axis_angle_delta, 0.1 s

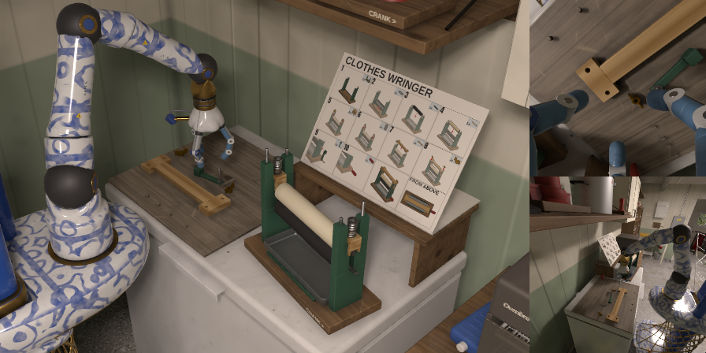R 469 47 157, 0 0 -100, 93 38 0, 64, tips 0 -40 147, 34 20 147, -35 20 147. Base. Camera -438 -1190 1121, 55 62 -56, 74 -67 -1

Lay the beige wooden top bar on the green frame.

position: -0.3 5.0 -4.5; rotation: 0.01 -0.04 -1.00 11.6; gripper: 6.4; index: 0.0 0.0 0.0; middle: 0.0 0.0 0.0
